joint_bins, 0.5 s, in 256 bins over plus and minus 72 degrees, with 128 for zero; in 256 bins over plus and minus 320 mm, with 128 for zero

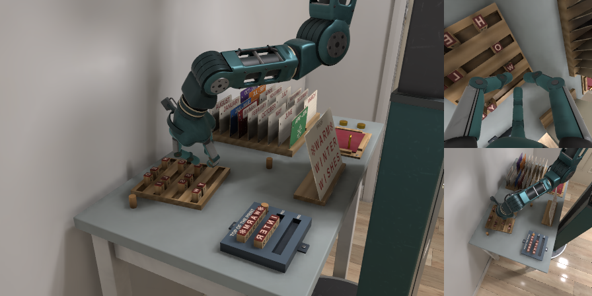R joints -65 4 87 -29 -73 -164, 292 230 66, 11 -45 -88, -72 -65 24, 24, tips 0 -20 153, 18 10 153, -18 10 153. Torso joints 825. Base. Camera -238 854 472, 55 -72 -43, -80 -60 -1

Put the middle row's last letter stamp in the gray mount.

135 129 125 130 133 122 42 128 128 128 128 128 128 128 128 128 128 128 128 128
